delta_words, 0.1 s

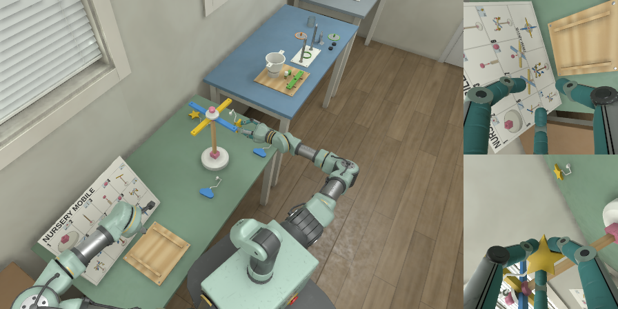R 47 1093 1024, -80 17 58, -45 47 -76, 31, tips 0 -11 148, 14 10 149, -36 21 147. L -355 1021 483, -25 91 33, 90 35 -25, 46, tips 0 31 147, 27 -15 147, -27 -16 147. Base. Camera 1298, 0 79 62, 100 0 0

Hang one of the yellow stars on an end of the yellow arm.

R left 1 up 12 away 13 tipnear 4 cw 1 tipleft 8 close 15t500505498i495495497m504497499 L right 0 tipaway 0t500500500i500500500m500500500 B500500500
